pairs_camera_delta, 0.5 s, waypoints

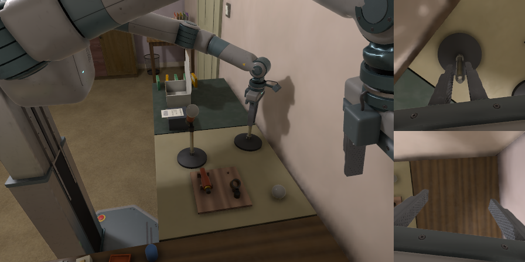R 248 98 314, 29 80 52, -5 55 -83, 128. L 253 -44 1078, 0 81 58, -49 51 -71, 25. Base. Camera 1494, 0 -81 -58

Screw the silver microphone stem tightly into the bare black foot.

L: position x=-1 y=+1 z=+0 rotation rx=+0.4 ry=-53.9 rz=-38.4 | base forward=+0 left=+0 turn_left=+0.0
